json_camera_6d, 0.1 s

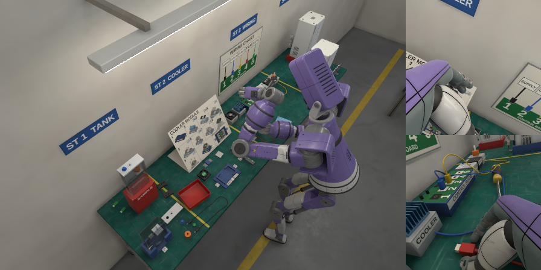R 340 -99 1934, -53 9 84, 65 -59 48, 15, tips 16 26 125, 15 68 125, 6 44 74, -10 40 66. L 264 -241 1475, 20 -22 96, 98 4 -19, 96, tips 15 12 123, 21 -106 124, 4 -106 125, -13 -107 122. Base. Camera 1454, -1 -63 -78
{"right": {"position": [0.340, -0.099, 1.934], "rotation": [-0.541, -0.802, -0.254, 0.649, -0.590, 0.480], "gripper": 0.015, "thumb": [0.016, 0.026, 0.125], "index": [0.015, 0.068, 0.125], "middle": [0.006, 0.044, 0.074], "ring": [-0.010, 0.040, 0.066]}, "left": {"position": [0.264, -0.241, 1.475], "rotation": [-0.002, -0.974, -0.225, 0.980, 0.042, -0.192], "gripper": 0.096, "thumb": [0.015, 0.012, 0.123], "index": [0.021, -0.106, 0.124], "middle": [0.004, -0.106, 0.125], "ring": [-0.013, -0.107, 0.122]}, "base": [0.000, 0.000, 0.000]}

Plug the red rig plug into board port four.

{"right": {"position": [0.340, -0.098, 1.935], "rotation": [-0.543, -0.801, -0.252, 0.649, -0.591, 0.479], "gripper": 0.007, "thumb": [0.015, 0.032, 0.125], "index": [0.015, 0.064, 0.126], "middle": [0.006, 0.044, 0.074], "ring": [-0.010, 0.040, 0.066]}, "left": {"position": [0.263, -0.241, 1.476], "rotation": [-0.002, -0.974, -0.225, 0.980, 0.042, -0.192], "gripper": 0.096, "thumb": [0.015, 0.012, 0.123], "index": [0.021, -0.106, 0.124], "middle": [0.004, -0.106, 0.125], "ring": [-0.013, -0.107, 0.122]}, "base": [0.000, 0.000, 0.000]}
